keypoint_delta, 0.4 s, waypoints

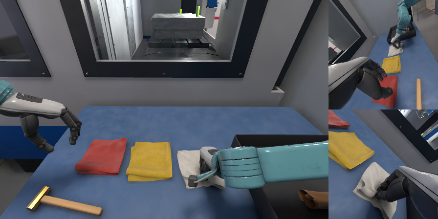R 128 449 278, 0 100 1, 0 -1 100, 0, tips 13 37 125, 21 49 125, 4 51 126. L -250 281 255, 9 98 -15, -82 -1 -58, 32, tips 15 -23 124, 21 -70 126, 4 -71 125. Base. Head 0 36. Camera 469, 0 58 81, 100 0 0

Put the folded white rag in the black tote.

R503479505499499498499499498t506534484i498481491m501487494 L500500500504500503497500498t500500500i500500500m500500500 B500500500
